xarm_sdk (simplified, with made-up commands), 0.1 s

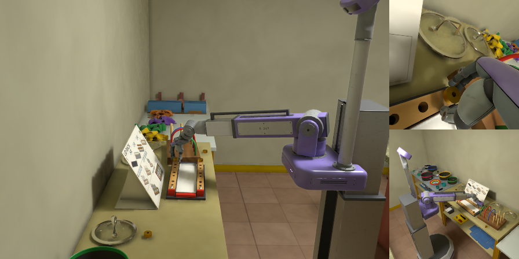R 663 -337 902, -2 0 -100, 62 -78 -2, 38, tips 15 21 122, 24 75 123, 6 74 123, -8 31 77, -18 31 69. Base. Camera 596 1578 1659, -2 -96 -29, -100 1 2
arm.set_servo_cartesian([662.9, -337.3, 901.8, -179.1, 0.9, 38.4])
arm.set_gripper_position(349)
arm.move_thumb(15.2, 21.0, 122.0)
arm.move_index(23.9, 74.5, 123.0)
arm.move_middle(6.5, 74.1, 123.0)
arm.move_ring(-8.3, 30.9, 77.0)
arm.move_little(-17.6, 31.4, 68.7)
base.move(0.0, 0.0, 0.0)

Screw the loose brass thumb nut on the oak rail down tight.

arm.set_servo_cartesian([663.2, -339.0, 903.1, -179.8, 0.1, 65.7])
arm.set_gripper_position(352)
arm.move_thumb(15.0, 21.2, 122.0)
arm.move_index(23.9, 74.5, 122.6)
arm.move_middle(6.4, 74.8, 122.6)
arm.move_ring(-8.3, 31.1, 77.8)
arm.move_little(-17.5, 31.8, 69.8)
base.move(0.0, 0.1, 0.0)
